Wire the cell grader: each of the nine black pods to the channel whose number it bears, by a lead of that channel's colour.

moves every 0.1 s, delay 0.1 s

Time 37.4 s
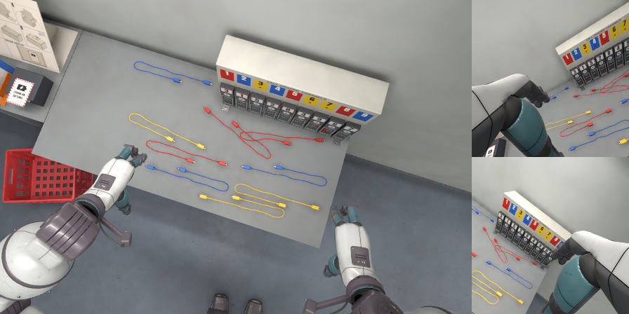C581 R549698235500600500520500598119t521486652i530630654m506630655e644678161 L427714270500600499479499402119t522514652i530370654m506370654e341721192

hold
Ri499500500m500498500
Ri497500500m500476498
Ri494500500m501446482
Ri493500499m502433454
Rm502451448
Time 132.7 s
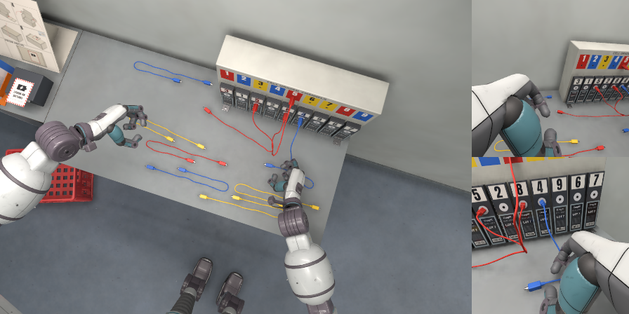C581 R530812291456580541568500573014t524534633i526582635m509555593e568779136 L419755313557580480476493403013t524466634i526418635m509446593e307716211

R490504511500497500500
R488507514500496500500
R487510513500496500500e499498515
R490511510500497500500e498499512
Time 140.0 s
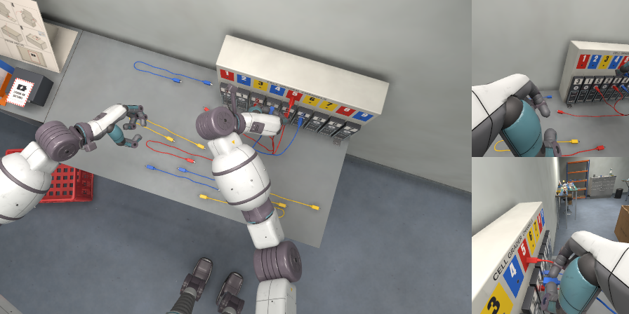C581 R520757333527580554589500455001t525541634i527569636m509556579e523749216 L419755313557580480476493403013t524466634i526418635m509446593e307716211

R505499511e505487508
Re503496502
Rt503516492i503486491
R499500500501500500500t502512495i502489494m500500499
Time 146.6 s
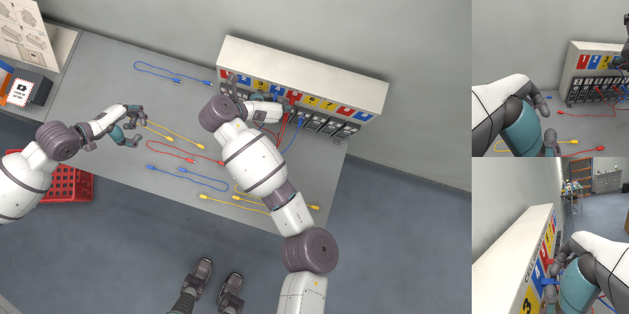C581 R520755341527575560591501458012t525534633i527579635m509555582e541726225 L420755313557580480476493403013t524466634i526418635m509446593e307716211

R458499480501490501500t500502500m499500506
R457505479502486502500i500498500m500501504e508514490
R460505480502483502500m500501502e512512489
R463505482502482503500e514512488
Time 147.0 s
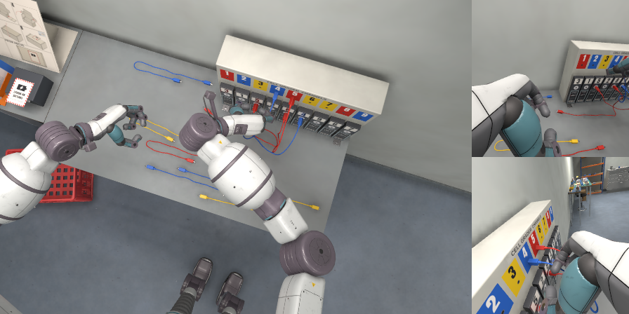C581 R503755333518574565595503470013t524534633i526582635m508554592e541732222 L419755313557580480476493403013t524466634i526418635m509446593e307716211

R466507483502482503500e514512488
R467508484502481503500
R469508485501481503500
R471508485501481503500
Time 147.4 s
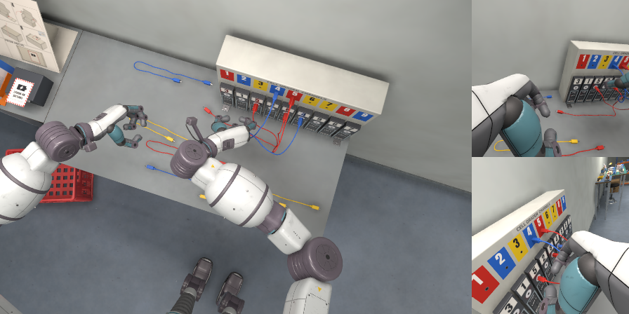C581 R488757325498572569600507496013t524535633i526582635m508554592e547737217 L419755313557580480476493403013t524466634i526418635m509446593e307716211

R472508485501481503500e516506488
R472509485500481503500e516504489
R473510485500481502500e515504489
R472511485500481502500e514505489
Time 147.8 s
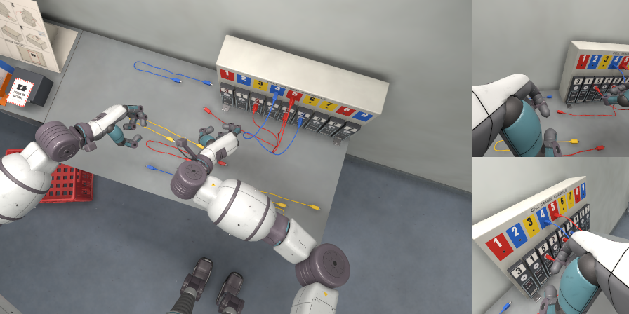C581 R474761319477571566597510523013t524535633i526582635m508555592e553740213 L419755313557580480476493403013t524466634i526418635m509446593e307716211

R473511485500481502500e513504490
R472512484499481501500e512503491
R472513484499481501500e511502492
R471515483499481500500e509501494
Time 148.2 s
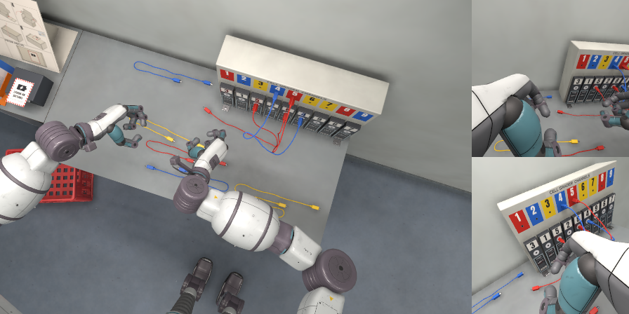C581 R462766311459571557587511548013t524535633i526582635m508555592e558741209 L419755313557580480476493403013t524466634i526418635m509446593e307716211

R470516483500481499500e507501495
R468519482500481498500e504501497
R467521481499481498500e501501499
R466524481499481497500e497502501
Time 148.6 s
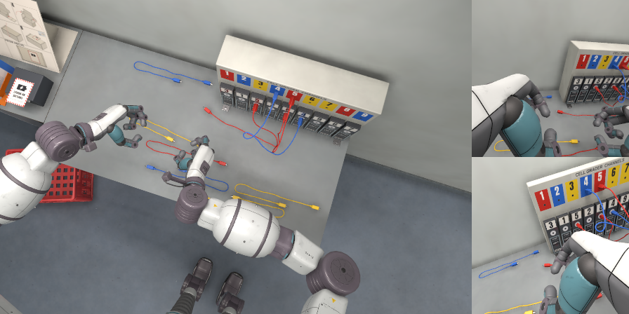C581 R448773303446572543570510570013t524535633i526582635m508555592e560742207 L419755313557580480476493403013t524466634i526418635m509446593e307716211

R465528481500482496500e493503502
R464532484501483495500e489504503
R464536486502484495500e485505504
R467540491502486495500e482507504
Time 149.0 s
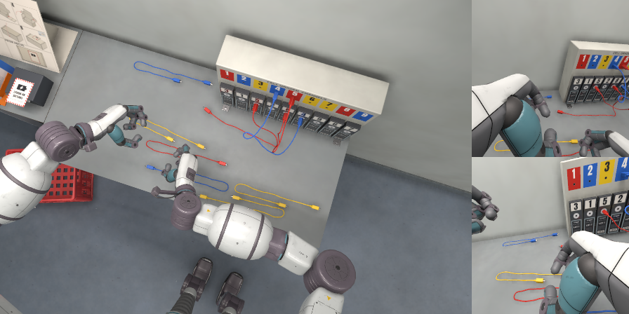C581 R433785294442576528550507586013t524535633i526582635m508555592e557743208 L419755313557580480476493403013t524466634i526418635m509446593e307716211

R471542495501488496500e480509504
R477540500501491497500e480510503
R483537503502493497500e482509501
R489530504e486509499
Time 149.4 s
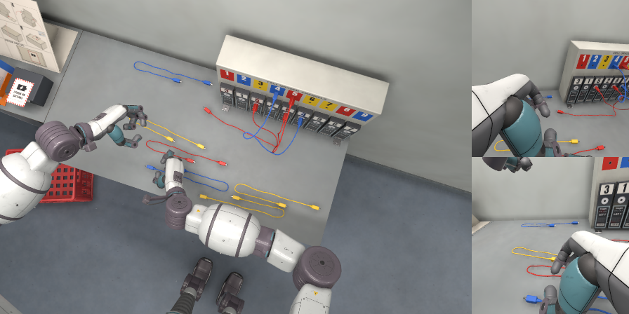C581 R420802291442579520535502594013t524535633i526582635m508555592e549747210 L419755313557580480476493403013t524466634i526418635m509446593e307716211

R494523504
R497514501500500500500
R500504501
R501500501
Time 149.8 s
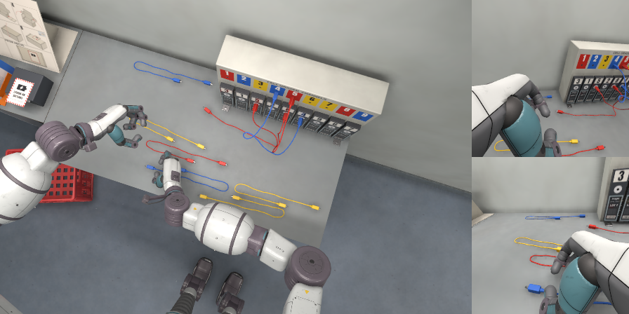C581 R417812292443580519531500595013t524535633i526582635m508555592e544750209 L419755313557580480476493403013t524466634i526418635m509446593e307716211

hold
hold
hold
R494503501
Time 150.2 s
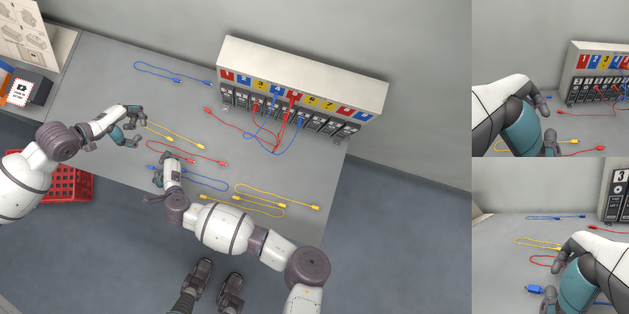C581 R417812292443580519531500595013t524535633i526582635m508555592e544750209 L419755313557580480476493403013t524466634i526418635m509446593e307716211

R487506502
R482509502e483503504
R483510502500499500500e483503504
R488512502e486504501
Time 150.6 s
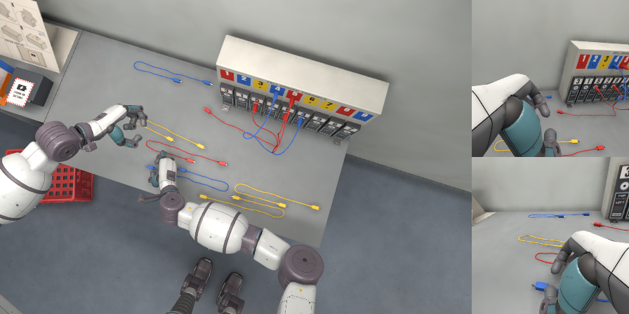C581 R412815293443580519531500595013t524535633i526582635m508555592e539752210 L419755313557580480476493403013t524466634i526418635m509446593e307716211

R492513501
R496510501
R499508500
hold
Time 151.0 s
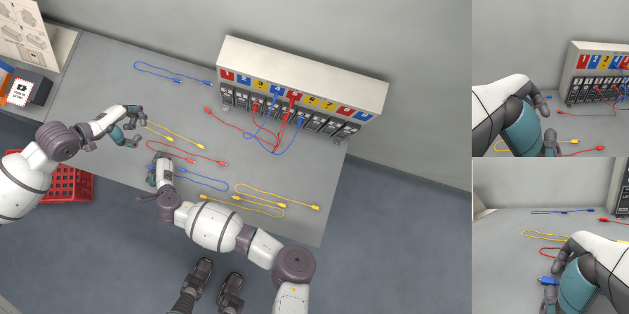C581 R409819294443580518531500595013t524535633i526582635m508555592e535754209 L419755313557580480476493403013t524466634i526418635m509446593e307716211

R500502500
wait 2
Rt499502500i500497500
Rt500503500i501495500
hold
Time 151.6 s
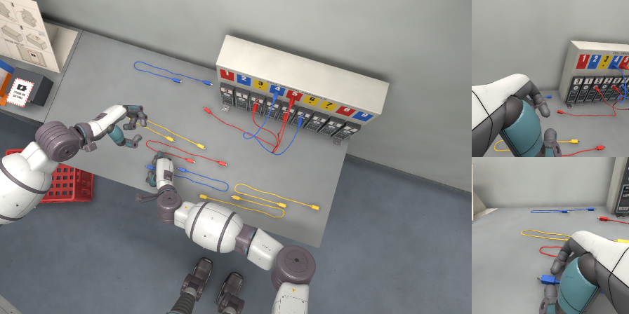C581 R409820293442580518530500595011t525536633i526580635m508555592e534754209 L419755313557580480476493403013t524466634i526418635m509446593e307716211

Rt499503500i500495500
Ri500495500
Rt499502500i500495500
Rt499503500i500495500
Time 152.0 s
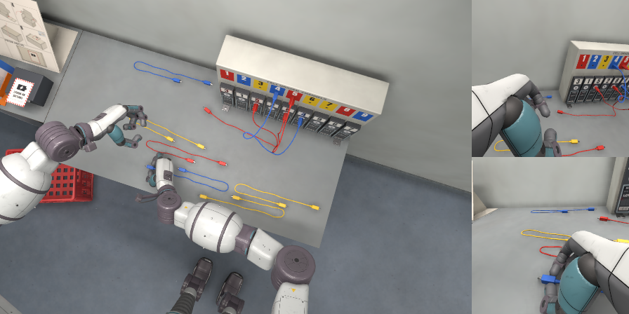C581 R409820293442580518530500595006t525538633i527574635m508555592e534754209 L419755313557580480476493403013t524466634i526418635m509446593e307716211

Rt499503500i500495500
Rt499504500i500495500
Rt499500500i500499499
Rt500502499i501498498m500500499
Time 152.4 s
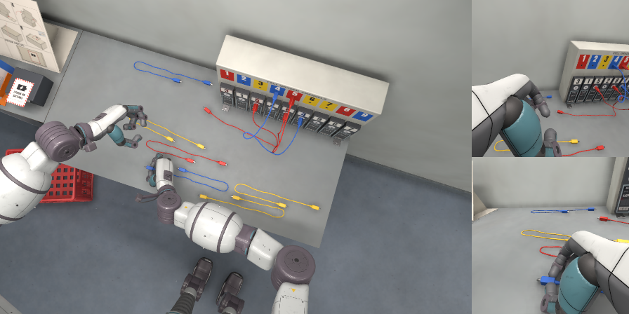C581 R409820293442580518531500595002t525540633i527570636m508554592e534754209 L419755313557580480476493403013t524466634i526418635m509446593e307716211

Rt500504498i501496497m500499496
Rt500505498
Rt500506499i501495498m500500496
Rm500500496
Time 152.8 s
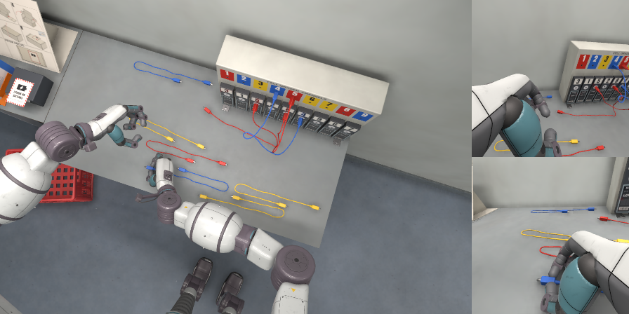C581 R409820293443580518531500595001t525540632i527570635m508554589e534754209 L419755313557580480476493403013t524466634i526418635m509446593e307716211

Rm500500496
R500499500i501494498m500500496
R500495500m500500496
R500491501t500504499i500495498m500500496
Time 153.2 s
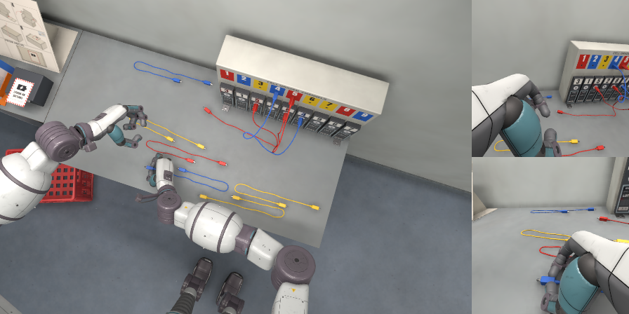C581 R409820293443580518531500595000t525541633i528570636m508554584e534754209 L419755313557580480476493403013t524466634i526418635m509446593e307716211

R500487501t500502499i500497498
R500486500m500501499e504492506
R500484500m500501501
R500487500m500501502
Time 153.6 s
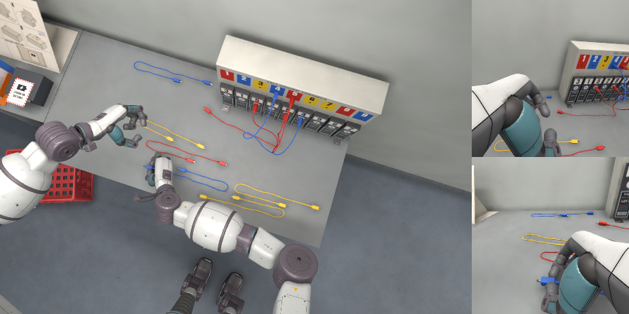C581 R409814294443580518531500595001t524541633i527570636m508555581e536752210 L419755313557580480476493403013t524466634i526418635m509446593e307716211

R500493500
hold
hold
R508495498t501503499m500500501
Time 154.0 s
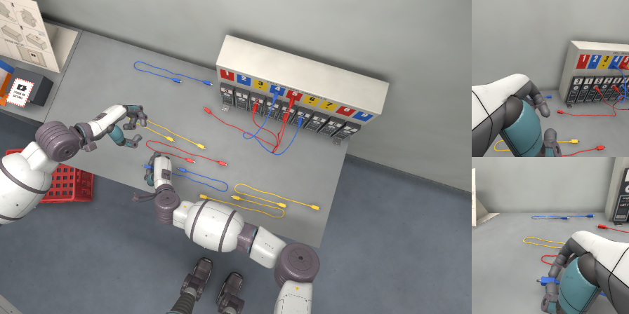C581 R409812294443580518531500595001t524541633i527570636m508555583e536751211 L419755313557580480476493403013t524466634i526418635m509446593e307716211

R517489495499501500500t501506498i501494497e518494498
R525482493498504500500t501508497i501493496m500500499e524492497
R529477491497506501500i501492496m500500497e527492495
R535472490496509502500t501510496i502490495e530492494
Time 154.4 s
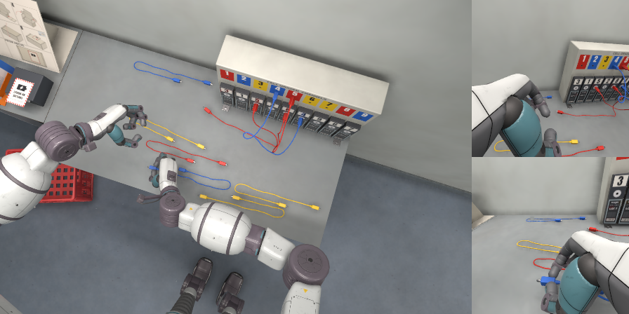C581 R417806291443580519534502594001t524541633i527570636m508555583e543749210 L419755313557580480476493403013t524466634i526418635m509446593e307716211

R539467491495511502500t501511495i502489494m500501497e531490493
R540466490494513502500t502513495i503487493e529490492
R541465491493514502500t502514494i503486492e526490492
R541466491493515503500t503516493i503485491e525492491
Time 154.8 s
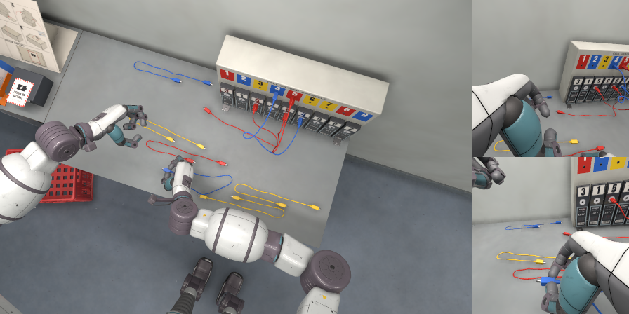C581 R433792287444580523549510586000t524542633i529569636m508556579e556746207 L419755313557579480476493403013t524466634i526418635m509446593e307716211

R542466492493516503500i501484490e523493491
R543468493493517504500t503517492i502483490e522494491
R543470494493517504500e521494490
R543474494493517505500e519495488
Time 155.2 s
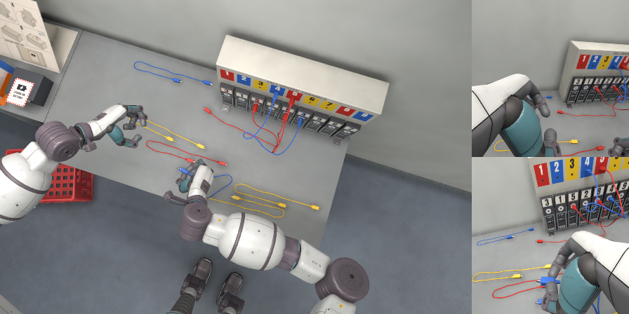C581 R451778284445579528567521571000t524542633i527569636m508556579e566743202 L419755313557580480476493403013t524466634i526418635m509446593e307716211

R543475495494518505500e518496488
R544479496494518506500e518497487
R545483498494518506500e518499485
R546485500495517506500e518499484
